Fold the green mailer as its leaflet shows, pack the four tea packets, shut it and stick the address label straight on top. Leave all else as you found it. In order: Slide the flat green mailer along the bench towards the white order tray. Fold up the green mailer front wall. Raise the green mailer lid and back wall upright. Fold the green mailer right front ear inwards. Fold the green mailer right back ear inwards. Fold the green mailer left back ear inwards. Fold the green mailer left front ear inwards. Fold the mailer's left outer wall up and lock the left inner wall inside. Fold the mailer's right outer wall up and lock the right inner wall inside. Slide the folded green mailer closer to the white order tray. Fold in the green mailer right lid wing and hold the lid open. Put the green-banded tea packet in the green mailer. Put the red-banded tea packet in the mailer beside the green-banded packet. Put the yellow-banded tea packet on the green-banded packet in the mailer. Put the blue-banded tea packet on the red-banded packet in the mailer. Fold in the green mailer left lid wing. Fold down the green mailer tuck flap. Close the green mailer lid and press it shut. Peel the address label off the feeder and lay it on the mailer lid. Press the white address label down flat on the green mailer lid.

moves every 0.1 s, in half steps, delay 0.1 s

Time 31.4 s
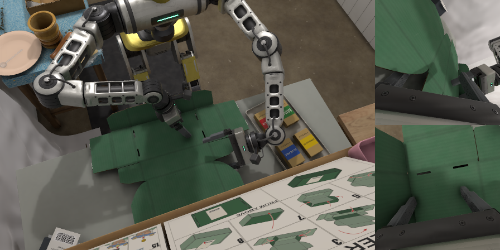C566 R496753364543590494533478408100e402694363 L517743331408534481463438569102e565704410

R501526497521502509500 L501496504494504500493
R499526498523502508500 L504492509482510503500
R500526500518502508500 L502488516471510503492
R500528500 L500486517465506499500
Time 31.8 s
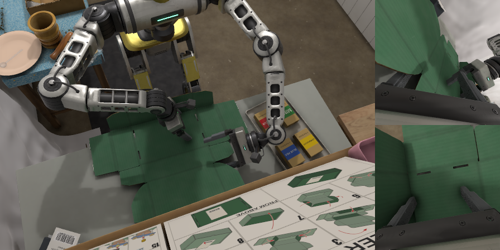C566 R497755363537592511534498406100e405696362 L518742332407531482466443575088e567703412

R500528500 L497484520465506494491
L497486520465504494500
L495492521465504494481
L495492521465506494500
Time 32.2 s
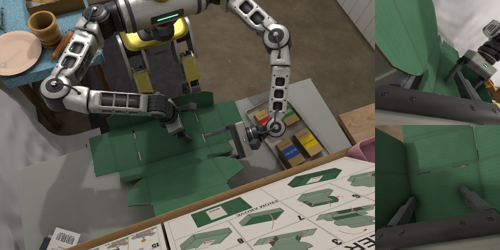C566 R497755363536592513534500406100e406696362 L517740336407529477467463587080e574700417

L492494523467506492480
L488496524467506494500
L482500526472506494476
L474504527478506494500
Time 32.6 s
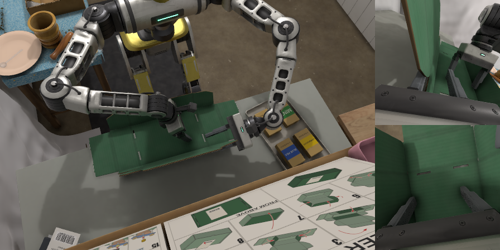C566 R497755363536592513534500406100e406696362 L516737341408527472469491595027e582700424

L475508523485504495500
hold
L496506500500502500482
L500506489
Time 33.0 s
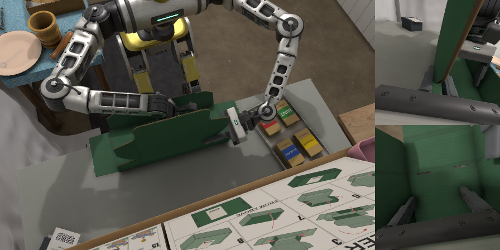C566 R497755363536592513534500406100e406697362 L512737345408527471470501595018e584700426

L500506489
hold
hold
hold
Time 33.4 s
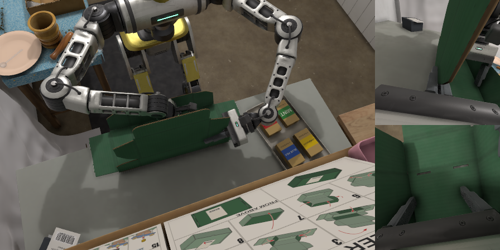C566 R497755363536592513534500406100e406697362 L513737343408527472471501596002e582700424

R500516500 L498508501
R500506500 L500512500
R500494500
R495482498500502500487 L501512502
R468472489501500497500 L499512509502498499500
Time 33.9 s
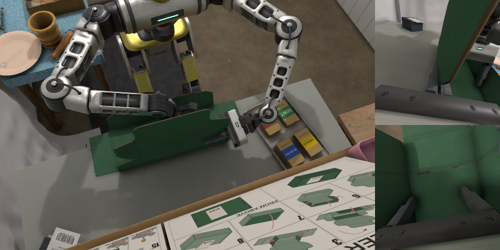C566 R496753363535593512533500406089e405696362 L513737343408527472471501596002e582700424

R437470476502500495471 L498512518502496499500
R414474467503500492500 L497512520502494499500
R406480464503500490474e406504546 L499512520502494499500
R401486462503500492500e413502552 L501518513
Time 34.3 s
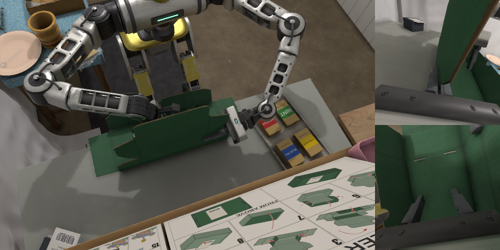C566 R480748357540590514533500406033e388696369 L513737346409527468467501594002e586699428

R401488462503500492475 L500524506
R402488464505500491500 L499526503
R401488466505500491493
R399496479503500492500 Le496500495
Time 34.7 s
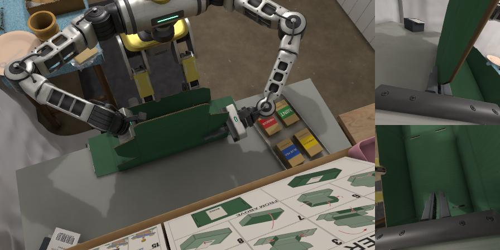C566 R458745349546587516533500406000e373698380 L513737346409527467467501594002e586700429

R397502495503498492500
R397508511503498492500
R398510519503500492500
R403510527503500492500
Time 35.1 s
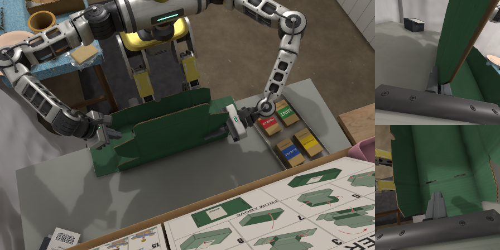C566 R436746351552584518533500406000e361700395 L513737346409527467467502594002e586699428

R415512536503500492500
R442514549503500492500
R468516560504500494500e476510570
R502520559504500494500e485510549
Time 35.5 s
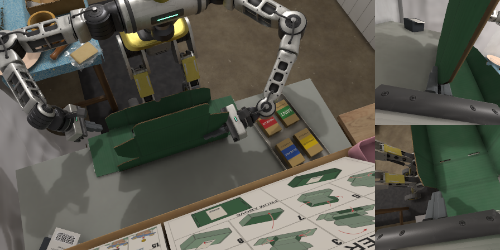C566 R423748359556580519533500406000e355701408 L513737346409527467467502594002e586699428

R532522550504500494500e493506526
R555522536502500495500
R560518521502500495500
R541500488501498497500
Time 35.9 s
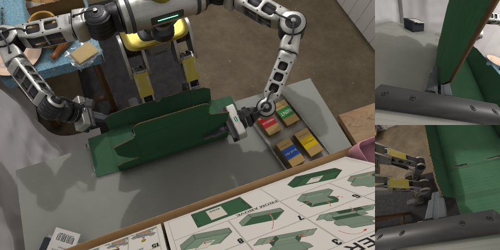C566 R430752369559578521533500406000e353702414 L513737347409527468467502594003e586700428

R529484459501498502500 L498526501
R531478443498500507500
R540474443497500508500
R554474457497500508500
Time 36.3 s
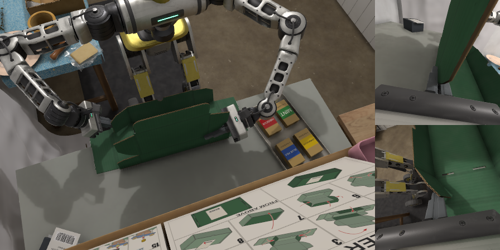C566 R438748360557579520533500406000e358702401 L513737347409526468467502594003e586700428

R565478474497498508500
R569488494497494508500
R569496511497492508500
R562506531497488508500e531490460
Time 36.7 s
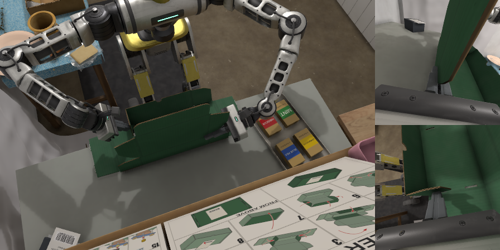C566 R452745358551583520537500407000e366700389 L513737346409526467466502594002e586700429

R552512544497486508500e528490467
R533518551497486508500e516496481
R517522549498490505500e508502493
R507514529499494503500
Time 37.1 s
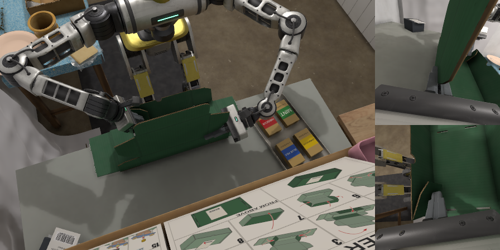C566 R460747367545586523545500411000e369699385 L513737346409526467467502594002e586700428

R500504506500498500500
R494492474503506497500
R484482448504512494500
R468480442503514492500
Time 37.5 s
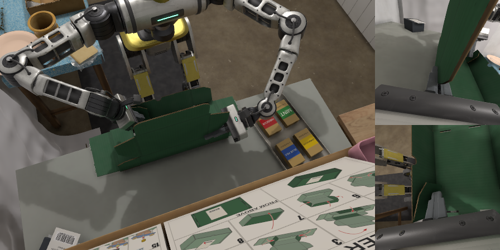C566 R459746364547585522543500410000e369699385 L513737346409526467467502594002e586700428

R455486451503514492500
R446496466503512492500
R440502472503510492500
R443510458505506490500
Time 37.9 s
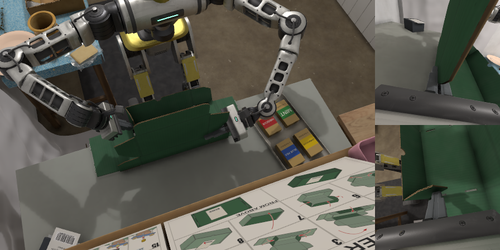C566 R449745357553582520535500406000e365700390 L513737346409526467467502594002e586700428

R450518438506502487500
R457518418505500485500
R465514406505500485500
R477508397507500484500
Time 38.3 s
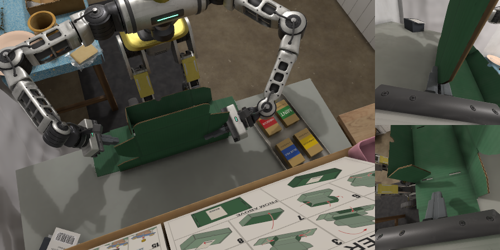C566 R439747343562576522533500406000e364701391 L513737346409526467467502594002e586700429

R489502397507500484500e557504432
R504500402505500485500e567500430
R519498413503500486500
R539498440503500486500
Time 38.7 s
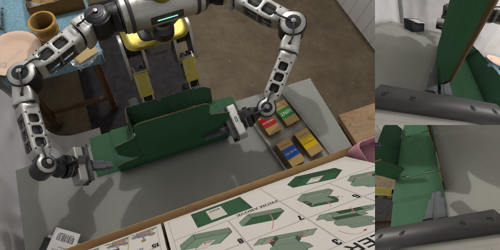C566 R438747320571566526534500406000e380703375 L513737346409526467467502594002e586700429

R552496469504502488500
R562494495505502490500
R562492514505502490500
R530494531502506493500
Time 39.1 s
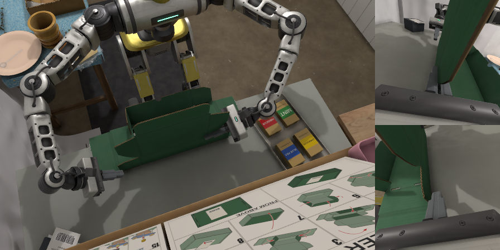C566 R449746317576559527533500406000e386705371 L513737346409526467467502594002e586700429

R490500545500512500500
R476502554500520504500
R487502561498524507500
R502498559498528507500
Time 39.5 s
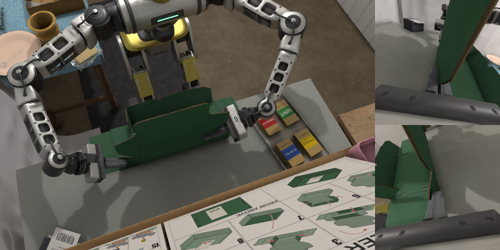C566 R448746329578560516521500402000e371703383 L513737347409526468468502595003e586700428

R514494552499530509500
R523492542500530511500
R528494534501532513500
R532496526503536512500
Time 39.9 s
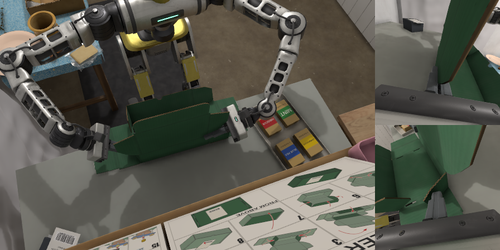C566 R452744339575567498497499400000e363702393 L513737347409526468468502595003e586700428

R536498520503536512500
R540500514504536511500
R543500507504536511500
R548502496504538509500
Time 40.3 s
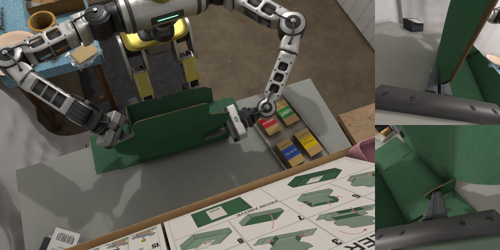C566 R460744342566573480471500404000e364701392 L513737347409526468468502595003e586700428

R551502486503538507500
R547502477505534507500e542484449
R541500473504528505500
R524500480503518501500
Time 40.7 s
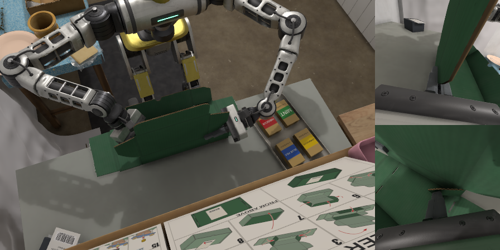C566 R470744338555576467449500414000e372698381 L513737346409526467467502594003e586700429

hold
R499502498500502500500
hold
hold
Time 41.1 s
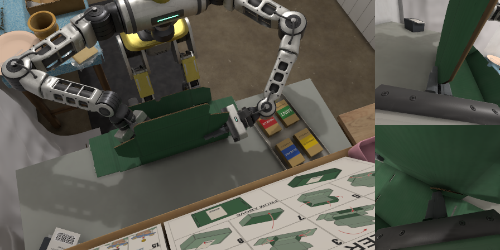C566 R471744338554576465446500416000e374698380 L513737346409526467466502594002e586700429

hold
hold
R500502496
hold
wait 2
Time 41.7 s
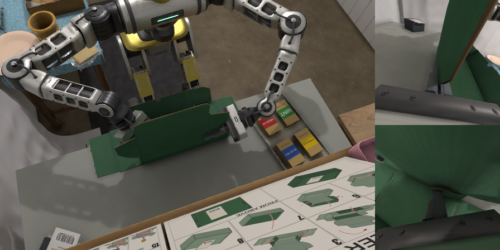C566 R471744337554576465446500416000e374698380 L513737346409526467466502594002e586700429

hold
R496502501501502502500
R479502513503514503500
R458502523505528507500
R442502521507532508500
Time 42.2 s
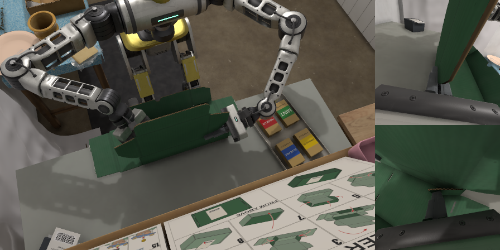C566 R467744340549578462438500421000e371698382 L513737346409526467466502594002e586700429

R435502509507532508500
R435504489507534508500
R443500480507536508500
R459476488504534505500
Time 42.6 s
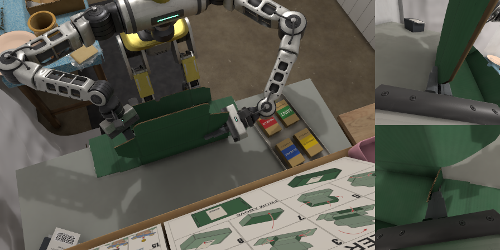C566 R455744340536582456423500437000e367699387 L513737346409526467466502594002e586700429

R479450506498530501510
R493444520495526498500
R500456528494526496534
R509476535495524498500
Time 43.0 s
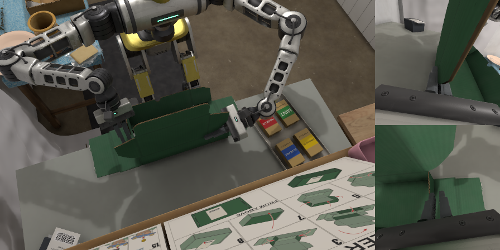C566 R450735342526582448411500455024e366697388 L513737346409526467466502594002e586700429

R517494538497520499500e523480476
R512502525497512499500
hold
hold
